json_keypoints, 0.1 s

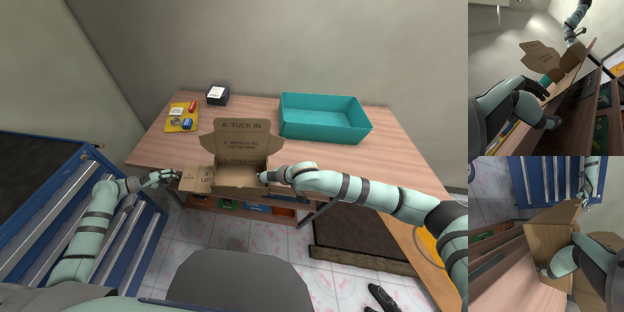R 463 -75 816, 58 -2 -81, -9 99 -8, 5, tips 10 29 104, 17 46 103, 4 47 104. L 408 303 806, 37 -53 -76, -44 63 -65, 43, tips 12 -12 104, 18 -67 105, 3 -68 105. Base. Head 6 46. Camera 131 9 1369, 61 8 -79, 11 -99 -1
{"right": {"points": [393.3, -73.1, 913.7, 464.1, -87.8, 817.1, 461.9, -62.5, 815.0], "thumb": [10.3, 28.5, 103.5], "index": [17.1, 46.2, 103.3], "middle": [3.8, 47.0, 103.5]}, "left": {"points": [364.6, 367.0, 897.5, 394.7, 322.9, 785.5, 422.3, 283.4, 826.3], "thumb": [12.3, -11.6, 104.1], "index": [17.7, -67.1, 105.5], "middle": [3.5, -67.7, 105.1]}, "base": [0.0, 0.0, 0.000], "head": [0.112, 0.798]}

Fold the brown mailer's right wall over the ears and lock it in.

{"right": {"points": [392.4, -71.1, 906.5, 463.3, -83.0, 809.9, 461.5, -63.1, 808.2], "thumb": [13.0, 40.2, 99.9], "index": [17.4, 43.0, 102.4], "middle": [3.8, 46.2, 103.1]}, "left": {"points": [365.1, 367.5, 897.0, 395.2, 323.2, 785.1, 422.8, 283.8, 825.9], "thumb": [12.4, -11.5, 104.1], "index": [17.7, -67.2, 105.5], "middle": [3.5, -68.1, 105.0]}, "base": [0.0, 0.1, 0.000]}
